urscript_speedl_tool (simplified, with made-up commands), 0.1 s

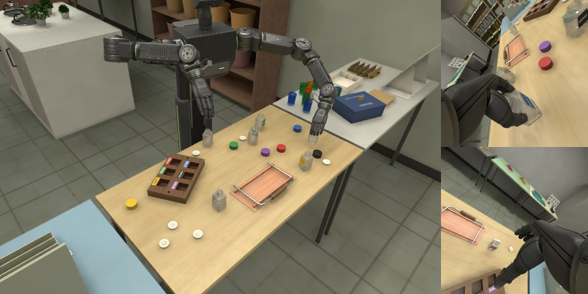R -44 597 998, 0 100 0, 49 0 -87, 81, tips 13 -10 103, 18 89 104, 3 90 105, -11 90 102, -24 88 86. L 486 870 1262, 1 100 -1, 50 0 87, 38, tips 13 -14 104, 17 -64 105, 3 -64 105, -11 -64 102, -23 -60 92. Base. Camera 970, 1 61 79, 100 -2 0

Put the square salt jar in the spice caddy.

right: speedl(in_tool([-0.004, 0.002, 0.002, 0.00, 0.00, 0.00]), a=5)
right: rq_move(0)
right: set_thumb([0.000, 0.000, 0.000])
right: set_index([0.000, 0.000, 0.000])
right: set_middle([0.000, 0.000, 0.000])
right: set_ring([0.000, 0.000, 0.000])
right: set_little([0.000, 0.000, 0.000])
left: speedl(in_tool([0.181, -0.195, -0.008, 0.01, -0.05, -0.10]), a=5)
left: rq_move(184)
left: set_thumb([0.000, 0.009, 0.010])
left: set_index([0.003, -0.011, -0.001])
left: set_middle([0.000, 0.000, 0.000])
left: set_ring([0.000, 0.000, 0.000])
left: set_little([0.000, 0.000, 0.000])
set_base([0.000, 0.000, 0.00])
